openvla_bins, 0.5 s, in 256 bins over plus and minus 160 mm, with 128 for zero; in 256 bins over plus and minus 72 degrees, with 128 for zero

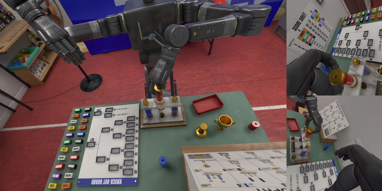R -266 -159 515, 19 57 80, 75 44 -49, 96, tips 15 -12 123, 21 106 124, 4 106 125, -13 107 122, -28 104 102. L 66 -36 601, 18 58 79, 70 -65 31, 35, tips 15 -20 124, 24 -70 125, 6 -71 125, -10 -41 58, -22 -41 52. Base. Camera 1641, -18 -58 -80

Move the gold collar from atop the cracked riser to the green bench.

129 128 128 128 128 128 255 128 128 128 128 128 128 128 128 128 128 128 128 128 128 128 200 113 105 128 128 128 54 127 128 127 128 129 128 128 128 128 128 126 126 128 128 128 128 128 128
